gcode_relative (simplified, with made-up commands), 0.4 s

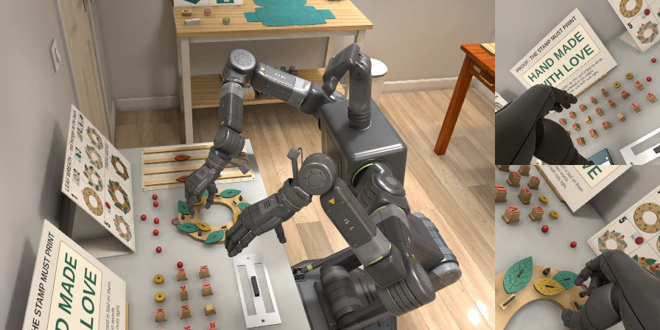R 519 29 886, 7 4 -100, 87 48 8, 23, tips 15 20 124, 15 73 126, 6 43 74, -10 40 66, -21 39 59. L 425 385 1108, 2 0 -100, -100 0 -2, 96, tips 15 12 123, 21 -106 124, 4 -106 125, -13 -107 122, -28 -104 102. Base. Camera 597 1098 1898, -16 -77 -62, -98 17 3

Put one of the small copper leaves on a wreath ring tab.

T1 G91 G1 X8.1 Y-76.2 Z0.5 A-0.1 B0.5 C-30.2 S22.7
